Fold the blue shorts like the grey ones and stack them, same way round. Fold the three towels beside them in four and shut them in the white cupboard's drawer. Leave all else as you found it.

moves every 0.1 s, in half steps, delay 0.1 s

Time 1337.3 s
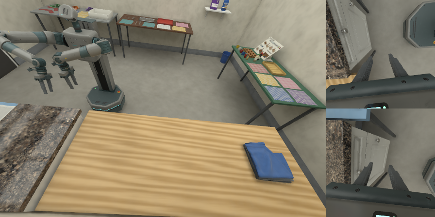C550 R251723463499592460503540592055e178629520 L314705468499600492504508600056e394620500

R488444542521500500500
R492458531516500501500
R496474520
hold
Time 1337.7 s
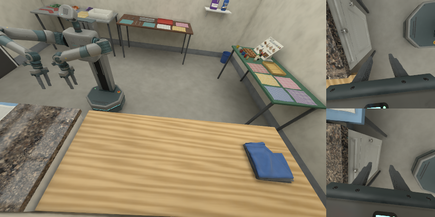C550 R249714470499596471503529596060e176623524 L314705468499600492504508600056e394620500

R498492506
hold
hold
hold
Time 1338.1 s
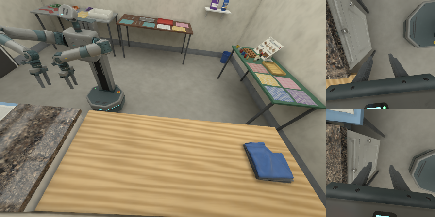C550 R248712471499596474503526596060e176622525 L314705468499600492504508600056e394620500

hold
hold
hold
hold
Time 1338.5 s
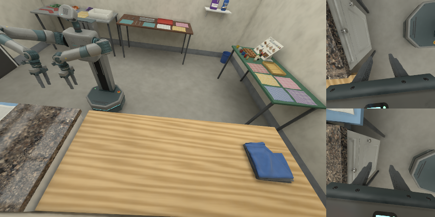C550 R248712471499596474503526596060e176622525 L314705468499600492504508600056e394620500

hold
hold
hold
